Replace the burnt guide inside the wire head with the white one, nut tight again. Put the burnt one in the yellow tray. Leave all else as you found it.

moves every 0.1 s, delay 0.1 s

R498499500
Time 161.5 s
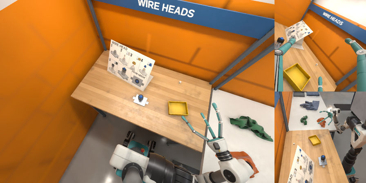C564 R588655296473507596595487528175t500404700i583548700m417548700e595733195 E522564

R499497501499499501500t500506500i495497500m505497500
R500494504497497502500t500512500i490494500m510494500
R501489508494495503500t500512500i490494500m510494500
R502484512491493505500t500511500i491495500m509495500
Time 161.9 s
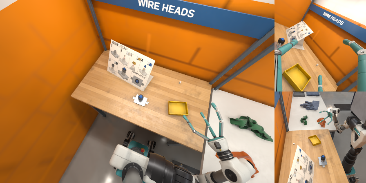C564 R589654297471508595595489530160t500414700i575543700m425543700e597731195 E522564

R500499499500500500500t500511500i490495500m510495500
R500499499t500511500i491495500m509495500
Rt500511500i491495500m509495500
Rt500511500i491494500m509494500
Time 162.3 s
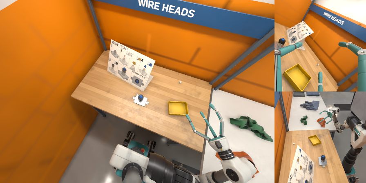C564 R589654297471509595595489530131t500429700i563536700m437536700e599730195 E522564

Rt500511500i491494500m509494500
Rt500511500i490494500m510494500
Rt500511500i490495500m510495500
Rt500511500i490495500m510495500
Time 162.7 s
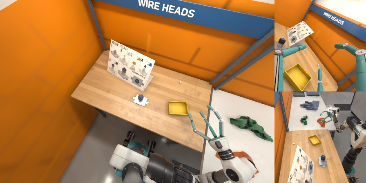C564 R589654297471509595595489530102t500444700i550529700m450529700e599730195 E522564

Rt500512500i490494500m510494500
Rt500500499i497498500m503498500
Rt500509499i489494499m511493499
Rt500502500i498499500m502499500
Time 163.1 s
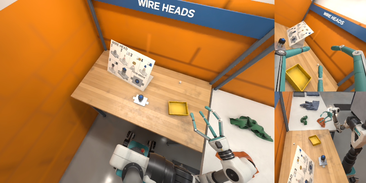C564 R589654297471509595595489530081t500453699i541523700m459523700e599730195 E522564

Rt500501500i498499500m502499500
Rt500513498i483490497m517490497 E496500
Rt500527494i467481491m533481491 E478501
Rt500531492i463479487m537479487 E450501
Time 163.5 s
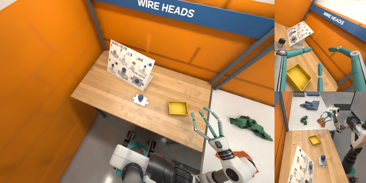C564 R588654297470509595595489531049t500467698i525515698m475515698e599730196 E521564

Rt500518495i478487492m522488492 E416502
Rt500506499i493496498m507496498 E385503
Rt500500501 E361504
E348504
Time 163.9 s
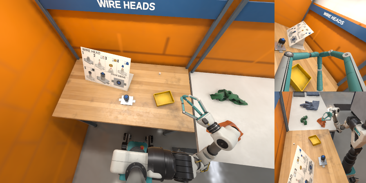C565 R563654324440509579578489561000t500489692i505500691m496500691e607730232 E501565

Ri495499498m505499498 E346504
E356504
Rt500501499 E376504
E406503
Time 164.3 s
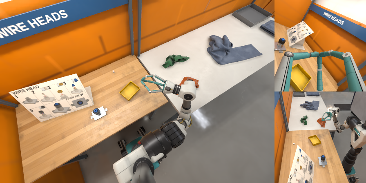C566 R500654344404509528527489596001t500489693i505500691m495500691e590730297 E465566

E442502
hold
hold
Rm504499498
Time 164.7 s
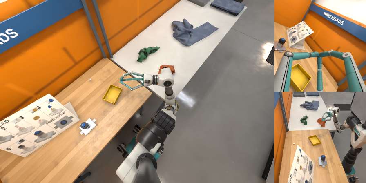C567 R472654340400509503502489599000t500489692i505500691m495500691e572730318 E450566

Ri496499498
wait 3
Rt500482508i522514509m478514509
Rt500477508i527517509m473517509
Rt500476505i527516506m473516506
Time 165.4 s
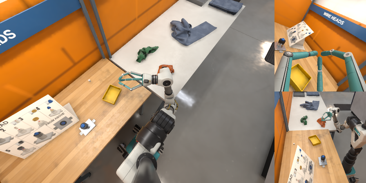C567 R472654340400509502501489599027t500478698i517508697m483508697e571730318 E450566

Rt500486500i514509501m486509501
hold
hold
B500502500
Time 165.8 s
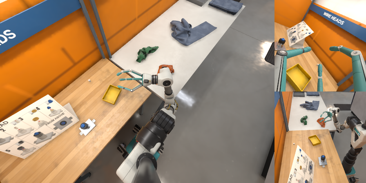C567 R472654340400509502501489599070t500459699i536521700m464520700e571730318 E450566

B500512500
Ri499500500m501500500 B500528500
B500543500
B500551500
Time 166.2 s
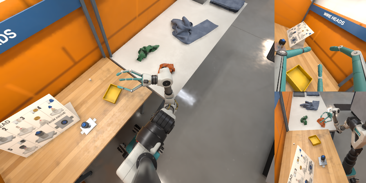C567 R470654337400508502501490599070t500459699i536521700m464521700e569729316 E450566

B500548500
B500536500
B500518500
hold
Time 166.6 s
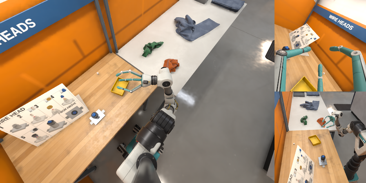C566 R472653340400509502501488599070t500459699i536521700m464521700e574729322 E450566

hold
hold
hold
hold
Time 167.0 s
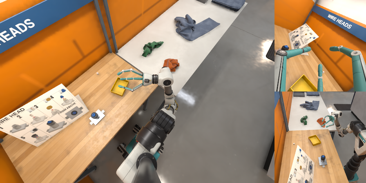C567 R472654341400508502501489599070t500459699i536521700m464521700e571730317 E450566

hold
hold
R499498497500500500500
R500499498
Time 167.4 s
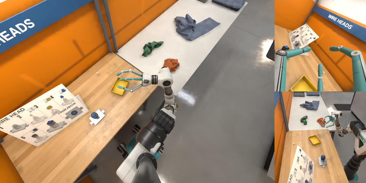C567 R471654340400509502501489599070t500459699i536521700m464521700e571730318 E450566

hold
hold
hold
E511499
E536497
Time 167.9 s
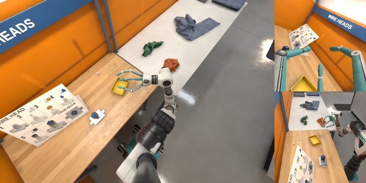C567 R472654340400508502501489599070t500459699i536521700m464521700e571730318 E450566

E570495
E603492
E627491
E639490
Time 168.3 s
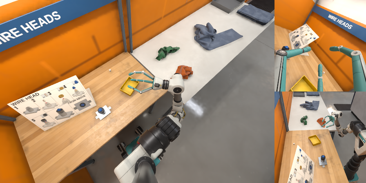C566 R495654343403508524523489597070t500459699i536521700m464521700e587730300 E463565

E635490
E617491
E585494
hold
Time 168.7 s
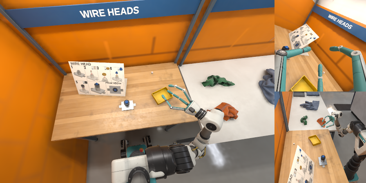C563 R552655329431508572571489569070t500459699i536521700m464521700e607731243 E495563

hold
hold
hold
hold
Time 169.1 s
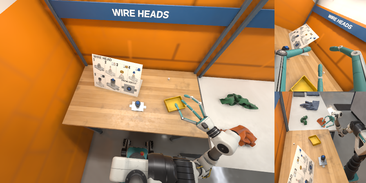C562 R567655319444508582582489557070t500459699i536521700m464521700e607731226 E505562

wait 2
R499496502498498500500
R499492505495497501500
R500488509491494502500
R500485513488492503500
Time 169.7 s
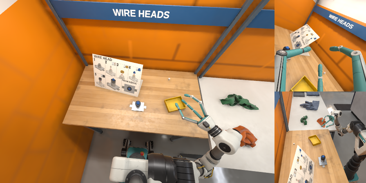C562 R567654320442511581581492559070t500459699i536521700m464521700e609729226 E505562

R499481517484488504500
R498478522481486506500
R495478525477485509500
R492480526473485512500
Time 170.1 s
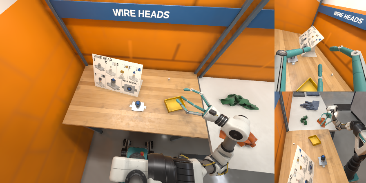C562 R566648326430523568571509570070t500459699i536521700m464521700e625712233 E505562

R487484527468486514500
R484489526465489515500
R479497522462494515500
R475505517461498514500
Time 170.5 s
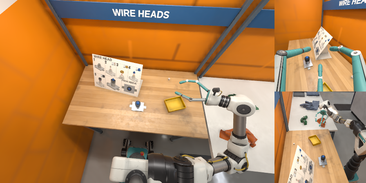C563 R561644333416532544555547569070t500459699i536521700m464521700e638687241 E505562

R469513512457504512500
R461521509449512511500
R455527504443520508500
R452530498442526504500
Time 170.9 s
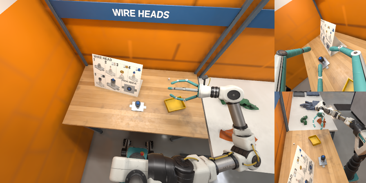C563 R550650336413540529548583528070t500459699i536521700m464521700e642670246 E505562

R454529494446531500500
R457527491450534498500
R459525490454537496500
R461523489457540495500
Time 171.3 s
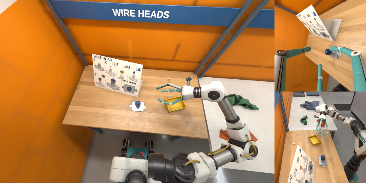C563 R535662335424559527544578455070t500459699i536521700m464521700e640667257 E505562

R462521490460543494500
R464519490463546494500
R465518491466548494500
R465517491469550494500
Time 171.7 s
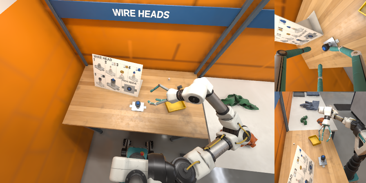C563 R524671331443577529512543410070t500459699i536521700m464521700e634661274 E505562

R465517491472552494500
R466517492475554494500
R467516493479553494500
R471515495484549495500
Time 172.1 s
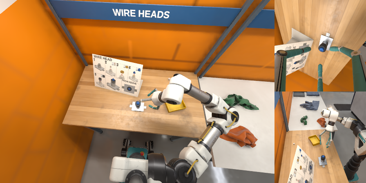C563 R514678328468590529456513411070t500459699i536521700m464521700e619650295 E505562

R476514495488542497500
R482511496492533498500
R487508497495524499500
R492505498498514500500
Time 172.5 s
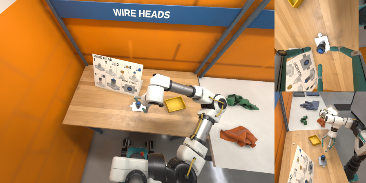C563 R508684327486595527419504441070t500459699i536521700m464521700e604642309 E505562

R495502499499507500500
hold
hold
hold
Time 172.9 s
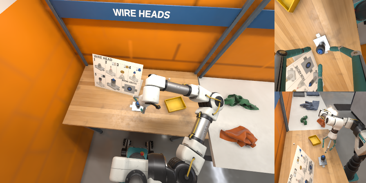C563 R507685327488596526414504449070t500459699i536521700m464521700e600641311 E505562

hold
hold
R497498498
hold
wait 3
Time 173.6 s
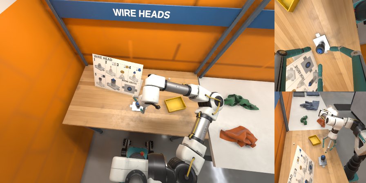C563 R507684327488596526414504449070t500459699i536521700m464521700e599640311 E505562

R497504503498500499500
R494510507495501498500
R490517513490502496500e487507509
R486522518486502495500e480501511
R484528520483503493500e475498513
